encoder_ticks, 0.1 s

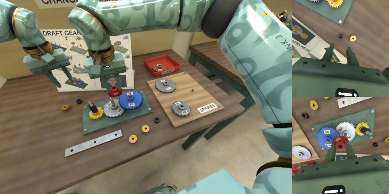R joints 128 12 -102 87 -100 102 -139, 531 -13 135, -1 -1 -100, 1 100 -1, 29. L joints 125 23 -108 67 -103 104 -158, 649 174 125, 0 0 -100, -24 97 -1, 39. Torso joints 173. Base. Camera 218 -27 411, 62 -23 -75, -35 -94 0
3501,2179,884,3034,908,3204,465,29,3466,2312,814,2806,873,3234,245,39,173,0,0,2048

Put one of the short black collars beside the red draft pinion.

3497,2138,890,2999,912,3204,459,17,3466,2312,815,2808,872,3234,247,39,173,0,0,2048
